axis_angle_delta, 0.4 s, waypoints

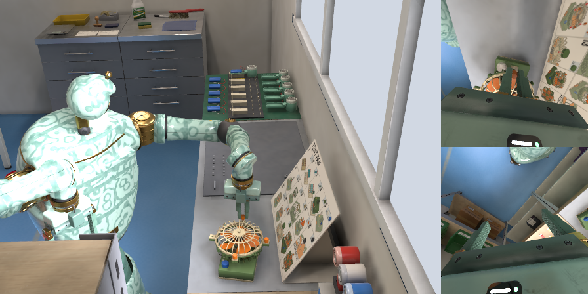R 379 -259 277, 0 0 -100, 0 100 0, 110. L 545 245 128, 0 1 -100, 88 47 1, 12. Base. Camera 1301 -754 1113, -56 66 -50, 78 63 -3

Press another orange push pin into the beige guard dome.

right position: 0.0 0.0 0.0
left position: 0.0 0.0 -0.9; gripper: 0.0
base: 0.0 0.0 0.0
